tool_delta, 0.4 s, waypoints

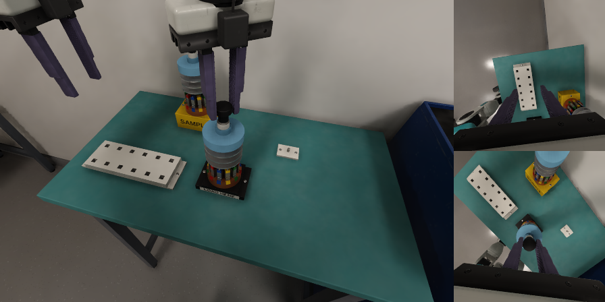R -7 234 308, 0 100 0, 91 0 41, 32. L -302 235 401, 0 100 0, 27 0 96, 60. Base. Head 5 49. Camera 463, 0 75 66, 100 0 0

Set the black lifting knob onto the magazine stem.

R500500501500500609494 L500500500500500500500 B500500500
